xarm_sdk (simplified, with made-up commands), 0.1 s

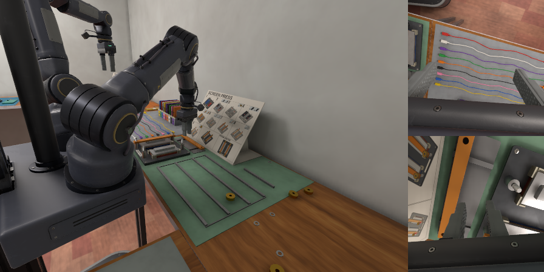R 532 93 77, 0 0 -100, -98 -21 0, 27. L 321 482 364, 0 0 -100, 0 100 0, 110. Base. Camera -60 -624 408, 66 66 -35, 72 -69 4
right.set_servo_cartesian([531.6, 92.6, 77.2, -180.0, 0.0, -78.0])
right.set_gripper_position(212)
left.set_servo_cartesian([320.6, 481.9, 364.5, -179.9, -0.1, -180.0])
left.set_gripper_position(850)
base.move(0.0, 0.0, 0.0)

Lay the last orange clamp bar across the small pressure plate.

right.set_servo_cartesian([554.2, 69.8, 67.3, -179.7, 0.2, -93.5])
left.set_servo_cartesian([320.6, 481.9, 364.5, -180.0, -0.1, -180.0])
